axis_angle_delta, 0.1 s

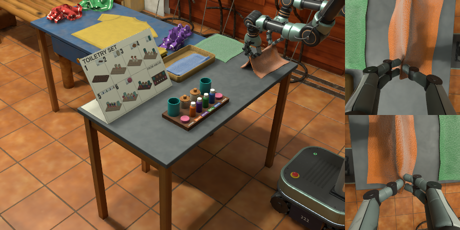R 523 -98 85, 8 29 -95, 100 1 9, 0, tips 0 -6 142, 12 10 145, -12 10 145. L 523 100 85, 8 -29 -95, -100 0 -9, 2, tips 0 8 143, 12 -11 145, -12 -11 146. Base. Camera -449 1777 1117, 54 -59 -60, -74 -68 1

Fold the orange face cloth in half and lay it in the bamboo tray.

right position: 0.0 0.0 1.6; rotation: 1.00 -0.04 0.01 0.7; thumb: 0.0 1.2 -0.7; index: 0.0 -1.3 -0.5; middle: 0.0 -1.2 -0.5
left position: 0.1 0.0 1.5; rotation: -0.81 0.09 -0.58 0.9; gripper: 0.0; thumb: 0.0 -1.4 -0.7; index: 0.0 1.4 -0.6; middle: 0.0 1.3 -0.6
base: 0.0 0.0 0.0
